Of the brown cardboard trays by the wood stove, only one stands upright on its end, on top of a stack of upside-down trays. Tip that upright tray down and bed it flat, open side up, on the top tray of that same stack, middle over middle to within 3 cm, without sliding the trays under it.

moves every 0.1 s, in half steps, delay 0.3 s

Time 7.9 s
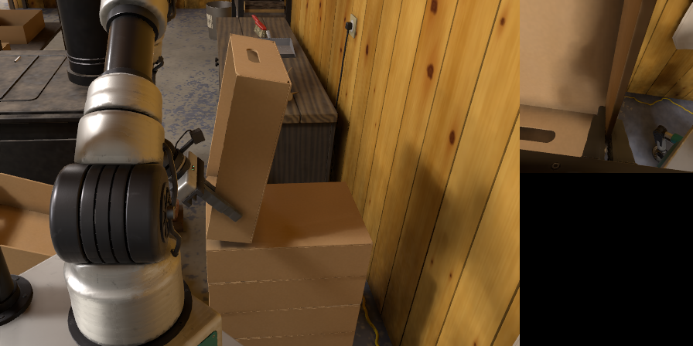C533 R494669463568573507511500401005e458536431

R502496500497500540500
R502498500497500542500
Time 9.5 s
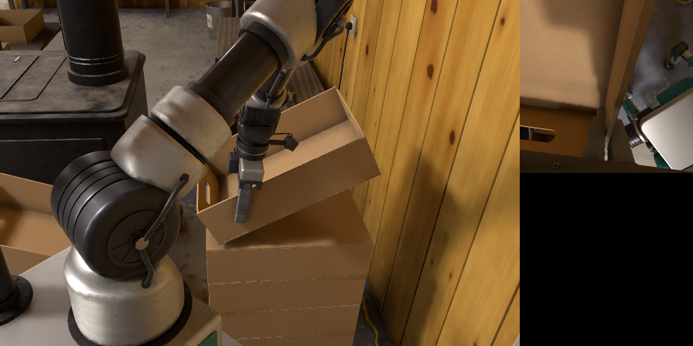C533 R494672463485599499511501401005e519535407

R500510500500502520500
R498512502500500520500
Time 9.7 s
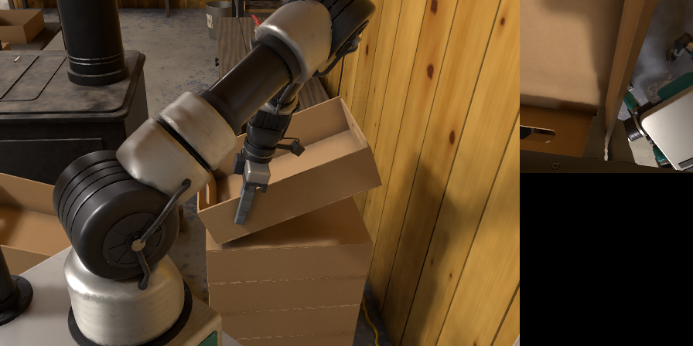C533 R494673463478597498511500401005e524540405

R498512500500500520500
R500512500500500518500
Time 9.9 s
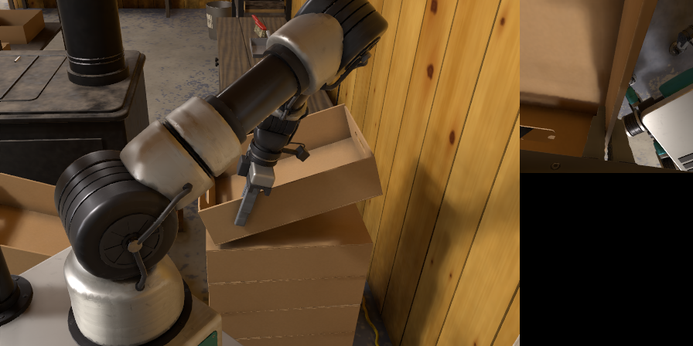C533 R494674463471596498510501401005e528544403

R500512502500500518500
R500512500500500516500
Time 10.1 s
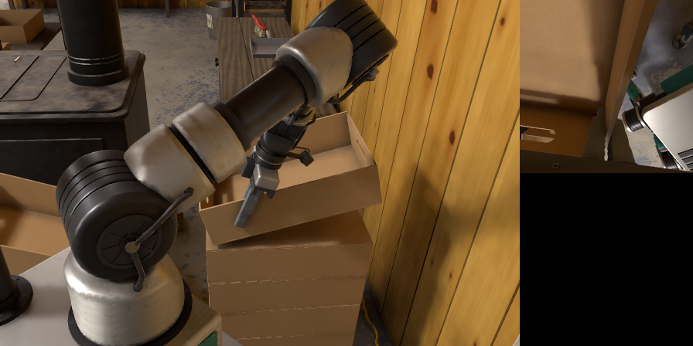C533 R494675463465594497511501401005e532548402

R498512502500500516500
R498510500500502516500
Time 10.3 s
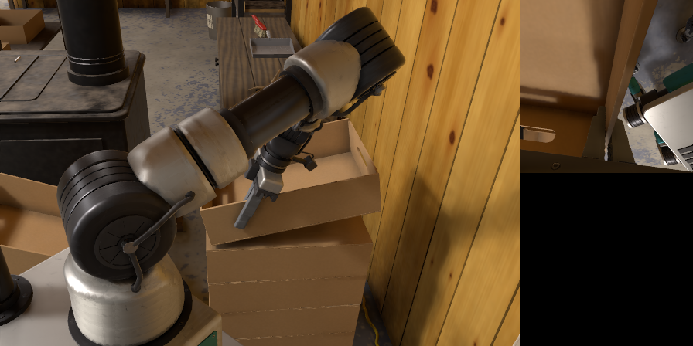C533 R493676463460592497511501401005e535552401

R498512500500502516500
R500512500500500514500
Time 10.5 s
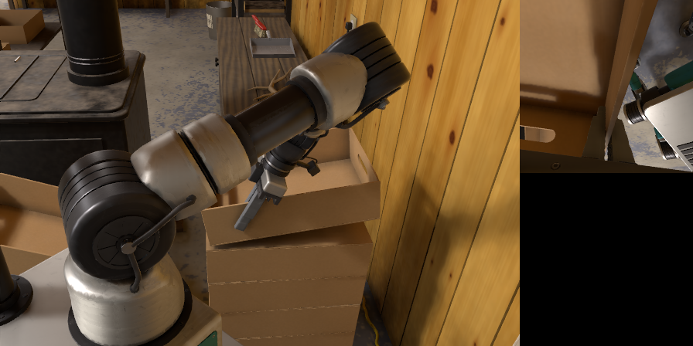C533 R493677463455589496511501401005e537556400

R500512500500500514500
R500512502500500512500
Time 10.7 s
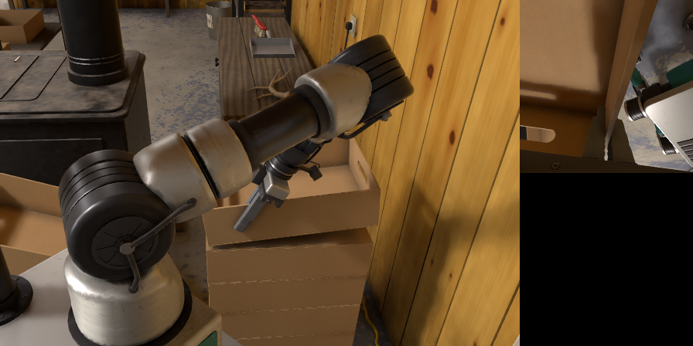C533 R493678463451587496510501401005e539560399

R500512500500500508500
R500514500
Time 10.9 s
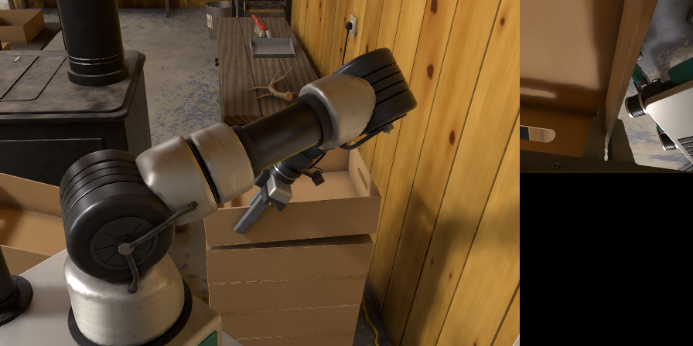C533 R493679463447585496510501401005e541564398

R500514500
R500516500
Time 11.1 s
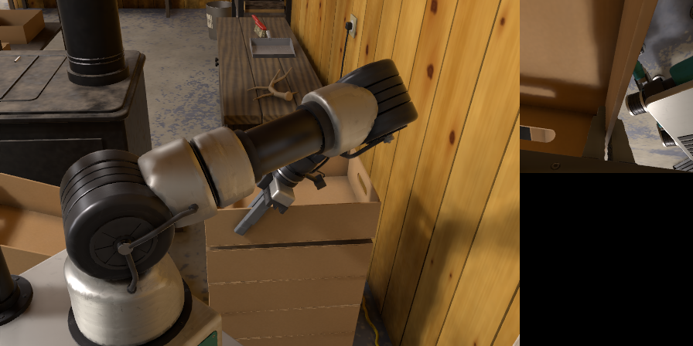C533 R493680463444582495510501401005e542567397

R500514502
R500514502
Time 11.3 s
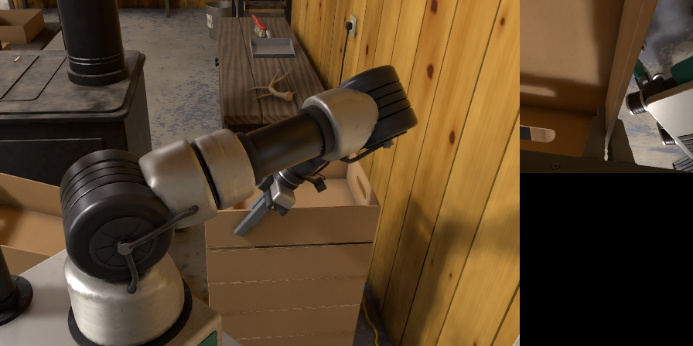C533 R493681463443582495510501401005e542569397

R500500500
R500498500
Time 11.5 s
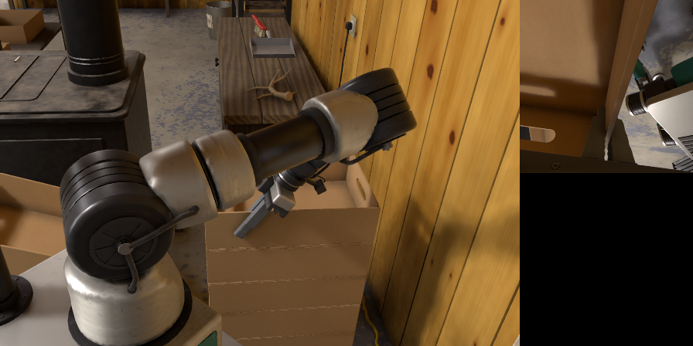C533 R493682463442582495510501401005e542570398

hold
hold
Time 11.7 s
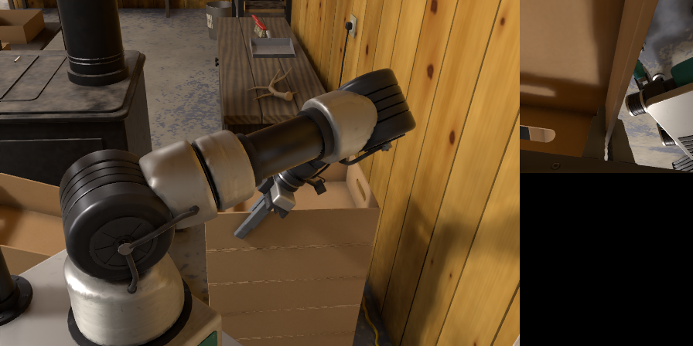C533 R493682463443582495511501401005e542571398

hold
hold
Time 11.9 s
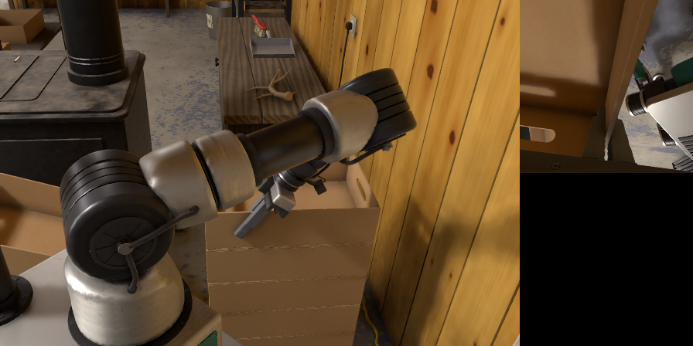C533 R493682463442582495510501401005e542570398

R500502500500500500540
R500502500500500500540
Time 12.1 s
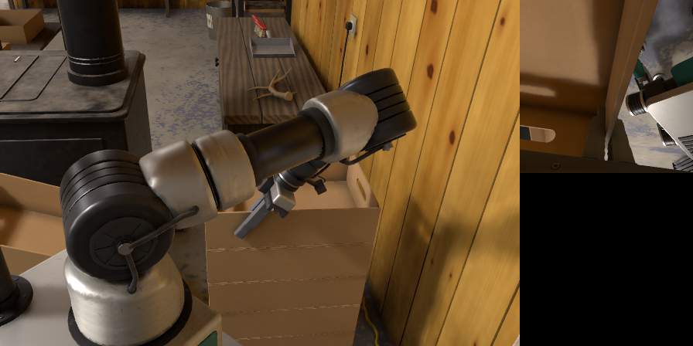C533 R493682463442582495510501401005e542570398

R500502500500500500536
hold
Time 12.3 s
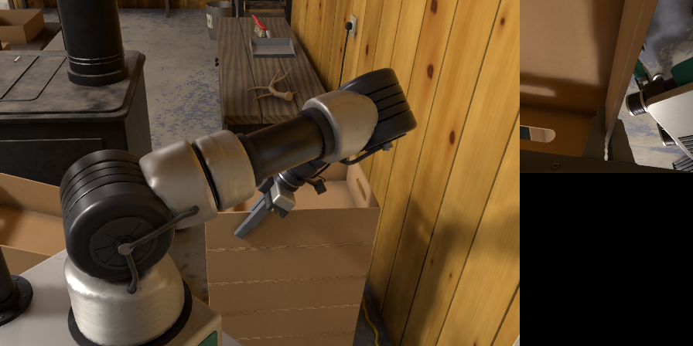C533 R493682463442582495510501401005e542570398

R500498502500500498514
R500486500
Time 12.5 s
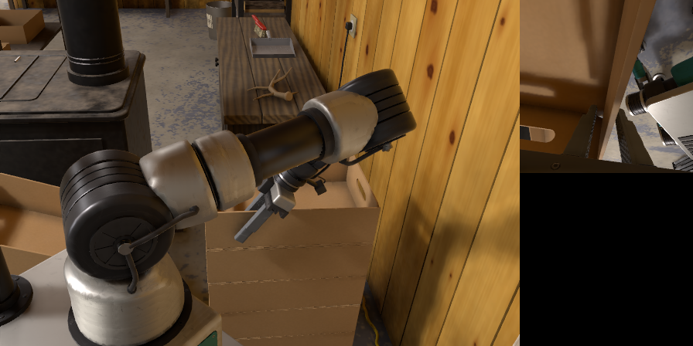C533 R493682463442581495510501401042e542571398

R500468500
R500442498500500496500
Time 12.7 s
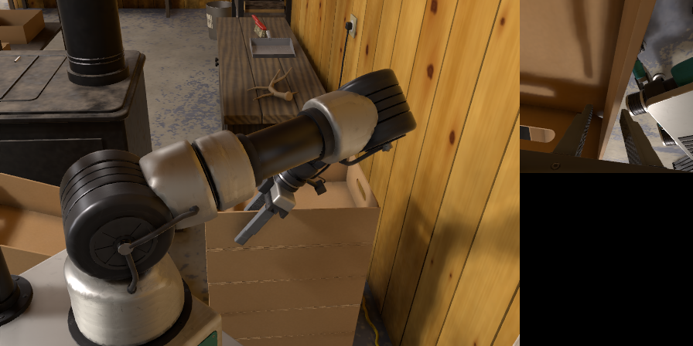C533 R493682463442582495510501401056e542571398

R500420496500500492500
R500404490502500484500
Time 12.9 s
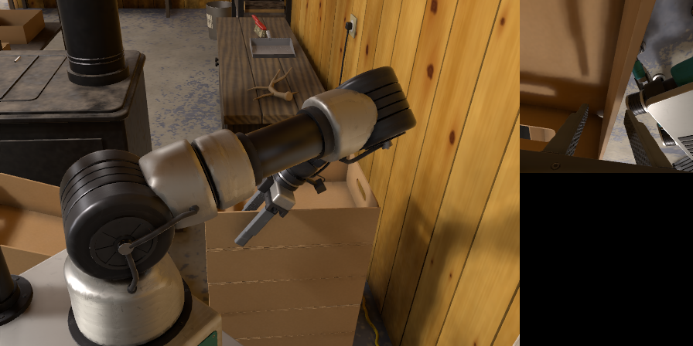C533 R493681463443582495510501401060e542570398

R502398484502500476500
R500398476503500470500
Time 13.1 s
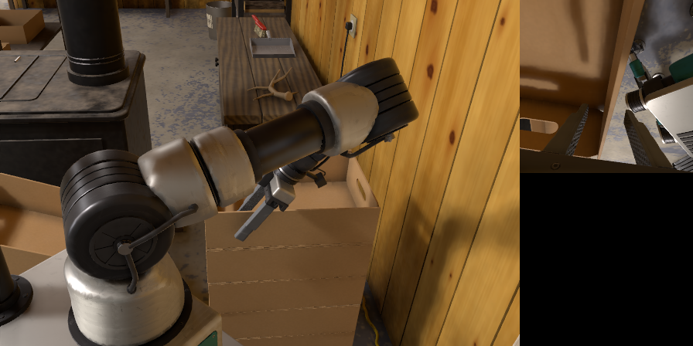C533 R493676463444583495510501401060e542567397

R499404468503500466500
R495418458503498466500
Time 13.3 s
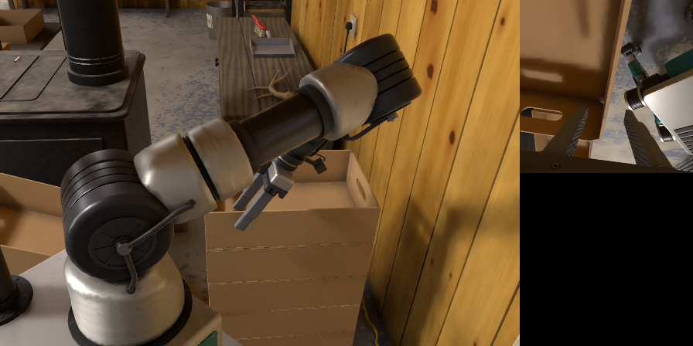C533 R493668463448585496510501401060e541558395

R493432452503498470500
R493452450502498478500
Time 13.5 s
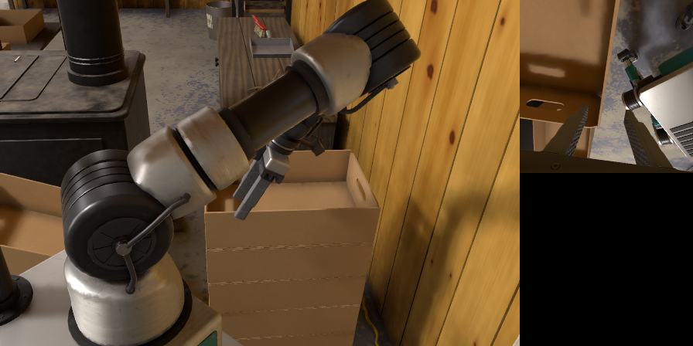C533 R493659460456590496510501401060e537547393

R493466454500500486500
R493482468
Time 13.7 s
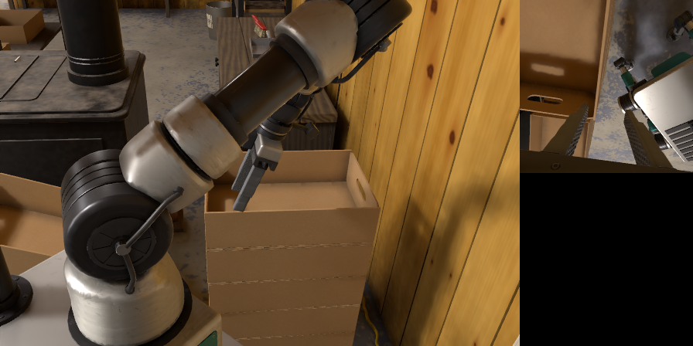C533 R493652457466594497511501401060e531535390

hold
R498498494
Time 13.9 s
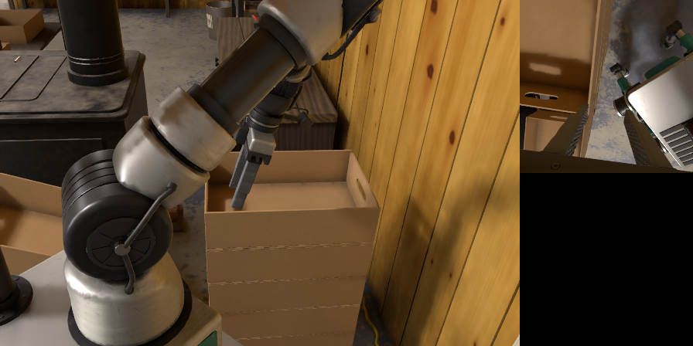C533 R492648453472596498511501401060e525526387

hold
hold
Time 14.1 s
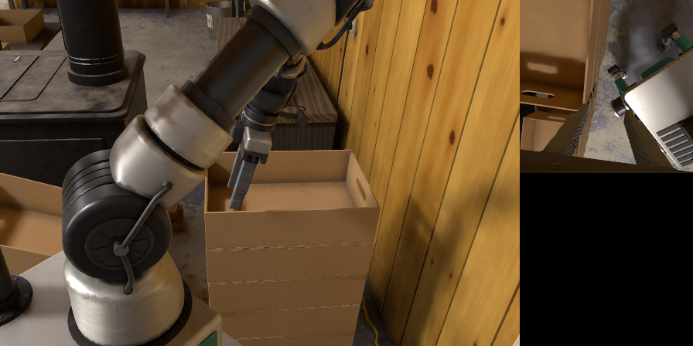C533 R491646450474597498511501401060e523522385

hold
hold
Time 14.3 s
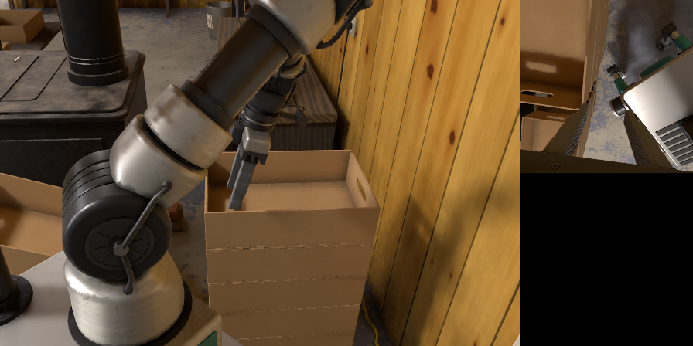C533 R491646449474597497511500401060e522522384

hold
hold
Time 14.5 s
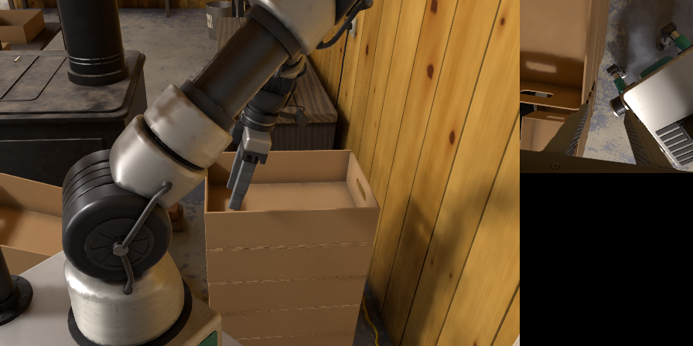C533 R491646449474596497511500401060e522522384

hold
hold
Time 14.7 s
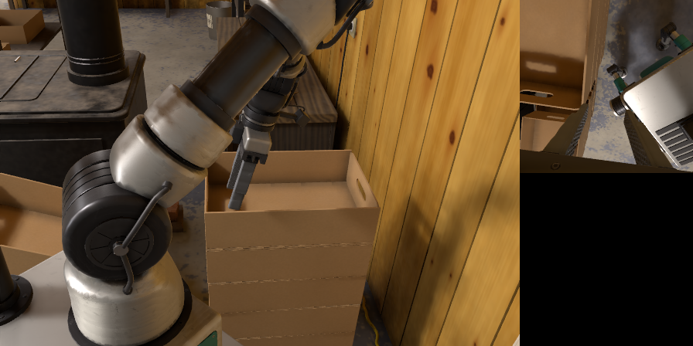C533 R491646449474596497511500401060e522522384

hold
hold
